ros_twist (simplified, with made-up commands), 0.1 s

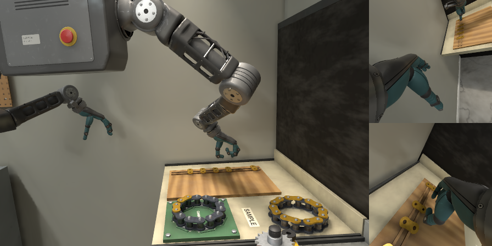R 398 -465 78, 1 -1 -100, 23 -97 1, 18, tips 17 24 106, 17 70 108, 6 44 74, -10 40 66. L 353 121 209, -1 -1 -100, -71 71 0, 96, tips 15 12 123, 21 -106 124, 4 -106 125, -13 -107 122. Base. Camera -713 -439 456, 97 14 -18, 14 -99 -5

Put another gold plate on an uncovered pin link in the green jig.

right_twist: {linear: {x: 0.023, y: -0.006, z: -0.087}, angular: {x: 0.02, y: 0.00, z: -0.08}}
right_gripper: {position: 0.018}
right_thumb: {thumb_x: 0.000, thumb_y: 0.000, thumb_z: 0.000}
right_index: {index_x: 0.000, index_y: 0.000, index_z: 0.000}
right_middle: {middle_x: 0.000, middle_y: 0.000, middle_z: 0.000}
right_ring: {ring_x: 0.000, ring_y: 0.000, ring_z: 0.000}
left_twist: {linear: {x: 0.000, y: 0.000, z: 0.000}, angular: {x: 0.00, y: 0.00, z: 0.00}}
left_gripper: {position: 0.096}
left_thumb: {thumb_x: 0.000, thumb_y: 0.000, thumb_z: 0.000}
left_index: {index_x: 0.000, index_y: 0.000, index_z: 0.000}
left_middle: {middle_x: 0.000, middle_y: 0.000, middle_z: 0.000}
left_ring: {ring_x: 0.000, ring_y: 0.000, ring_z: 0.000}
cmd_vel: {linear: {x: 0.000, y: 0.000}, angular: {z: 0.00}}
